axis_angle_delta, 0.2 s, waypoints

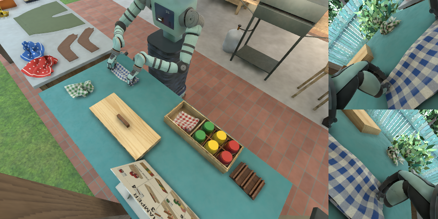R 545 -115 791, 0 0 -100, 100 0 0, 5, tips 13 33 101, 18 49 104, 3 53 104. L 545 102 791, 0 0 -100, -100 0 0, 5, tips 14 -34 101, 17 -50 103, 4 -52 104. Base. Camera 1006 773 1646, -45 -33 -83, -68 73 7

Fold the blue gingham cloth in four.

right position: -0.3 0.1 -0.3; rotation: 0.22 0.97 0.14 0.2; gripper: 0.0; thumb: 0.1 0.3 0.0; index: 0.0 -0.2 0.0; middle: 0.0 -0.2 -0.1
left position: -0.2 0.1 -0.3; rotation: 0.54 0.84 -0.07 0.2; gripper: 0.2; thumb: 0.0 -0.1 0.0; index: 0.0 0.3 0.0; middle: 0.0 0.1 0.0
